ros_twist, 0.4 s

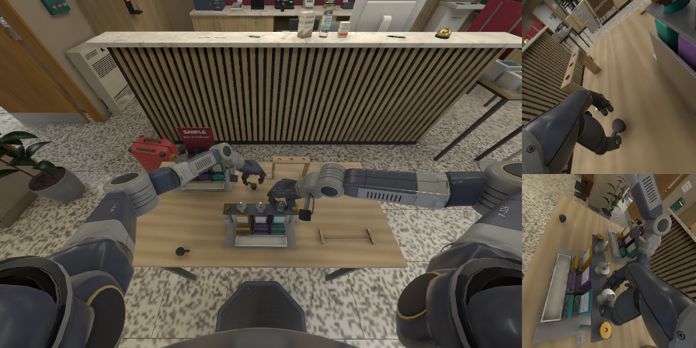R 404 -69 158, -1 0 -100, 46 89 0, 27, tips 14 25 124, 24 66 125, 7 68 125, -10 43 56, -22 42 51. L 581 37 53, 0 0 -100, -26 97 0, 48, tips 15 -15 124, 24 -78 126, 7 -78 126, -10 -40 66, -21 -39 59. Base. Head 0 52. Camera 110 0 721, 61 0 -79, 0 -100 0

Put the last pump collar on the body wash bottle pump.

right_twist: {linear: {x: 0.000, y: 0.001, z: 0.000}, angular: {x: 0.00, y: -0.02, z: -1.52}}
right_gripper: {position: 0.012}
right_thumb: {thumb_x: 0.003, thumb_y: -0.005, thumb_z: 0.003}
right_index: {index_x: 0.000, index_y: 0.003, index_z: 0.002}
right_middle: {middle_x: 0.000, middle_y: 0.005, middle_z: 0.000}
right_ring: {ring_x: 0.000, ring_y: 0.000, ring_z: 0.000}
right_little: {little_x: 0.000, little_y: 0.000, little_z: 0.000}
left_twist: {linear: {x: 0.000, y: 0.000, z: 0.000}, angular: {x: 0.00, y: 0.00, z: 0.00}}
left_gripper: {position: 0.048}
left_thumb: {thumb_x: 0.000, thumb_y: 0.000, thumb_z: 0.000}
left_index: {index_x: 0.000, index_y: 0.000, index_z: 0.000}
left_middle: {middle_x: 0.000, middle_y: 0.000, middle_z: 0.000}
left_ring: {ring_x: 0.000, ring_y: 0.000, ring_z: 0.000}
left_little: {little_x: 0.000, little_y: 0.000, little_z: 0.000}
cmd_vel: {linear: {x: 0.000, y: 0.000}, angular: {z: 0.000}}
head: {pan: 0.00, tilt: 0.00}
